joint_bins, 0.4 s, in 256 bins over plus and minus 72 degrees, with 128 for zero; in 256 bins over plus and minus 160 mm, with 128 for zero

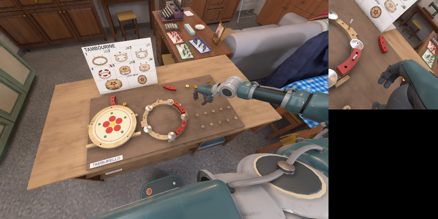R joints 50 82 -77 107 69 -30 13, 476 -336 104, 0 1 -100, 94 34 0, 36, tips 15 21 124, 24 72 125, 6 72 126, -10 40 66, -21 40 58. Torso joints 772. Base. Camera 119 -24 680, 52 -14 -84, -27 -96 0

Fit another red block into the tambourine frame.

137 117 127 93 149 125 112 96 128 128 128 128 128 128 128 128 128 128 128 128 128 127 128 128 128 128 128
